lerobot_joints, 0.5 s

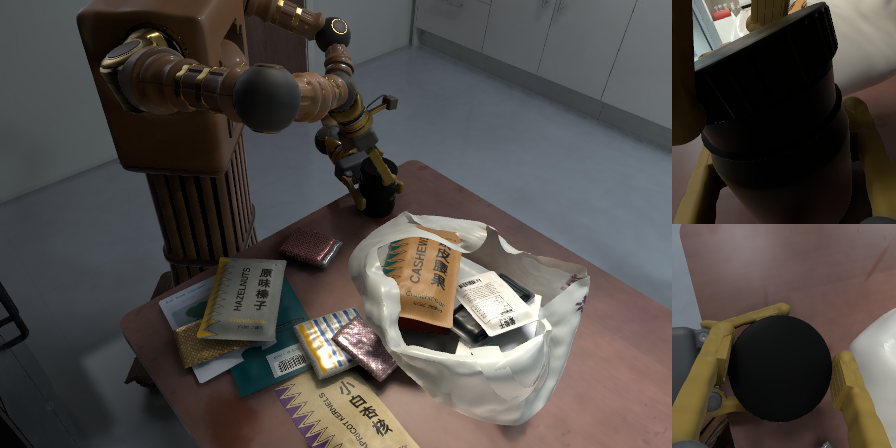R joints 109 38 58 122 -119 -55 -102, 470 -128 119, 45 14 -88, 30 -95 0, 78. L joints 69 13 63 93 -46 44 123, 470 -137 45, 61 -78 -14, -79 -61 0, 89. Torso joints 354. Camera 447 -1068 787, -6 74 -67, 100 8 0
{"right_j1.pos": 108.6, "right_j2.pos": 38.3, "right_j3.pos": 58.0, "right_j4.pos": 122.4, "right_j5.pos": -119.5, "right_j6.pos": -55.5, "right_j7.pos": -102.1, "right_grip.pos": 78, "left_j1.pos": 68.9, "left_j2.pos": 12.5, "left_j3.pos": 62.6, "left_j4.pos": 93.5, "left_j5.pos": -46.4, "left_j6.pos": 43.6, "left_j7.pos": 123.4, "left_grip.pos": 89, "t1.pos": 354.2}

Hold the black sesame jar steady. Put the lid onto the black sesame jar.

{"right_j1.pos": 105.1, "right_j2.pos": 41.1, "right_j3.pos": 57.5, "right_j4.pos": 127.9, "right_j5.pos": -137.2, "right_j6.pos": -57.3, "right_j7.pos": -91.8, "right_grip.pos": 68, "left_j1.pos": 68.9, "left_j2.pos": 12.5, "left_j3.pos": 62.6, "left_j4.pos": 93.5, "left_j5.pos": -46.3, "left_j6.pos": 43.6, "left_j7.pos": 123.3, "left_grip.pos": 80, "t1.pos": 354.2}
